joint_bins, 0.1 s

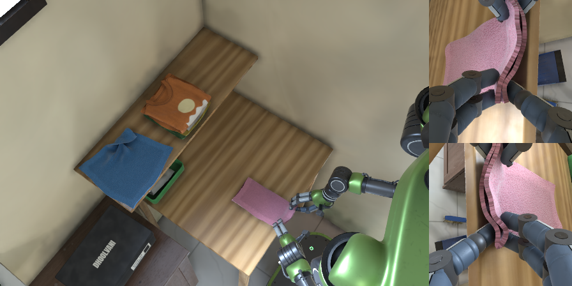R joints -13 -36 108 25 -65 -19, 297 -74 833, 63 53 -56, 66 0 75, 0, tips 0 -10 147, 12 8 148, -12 7 148. L joints -33 -32 107 21 -60 2, 301 22 835, 63 -53 -56, -66 0 -75, 1, tips 0 9 147, 12 -10 148, -12 -7 147. Torso joints 738. Base. Camera 188 499 2493, 29 -34 -90, -81 -58 -4

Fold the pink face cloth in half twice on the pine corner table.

130 130 130 128 123 128 0 128 128 128 128 128 128 128 128 128 132 130 130 129 122 126 0 128 128 128 128 128 128 128 128 128 128 128 128 128
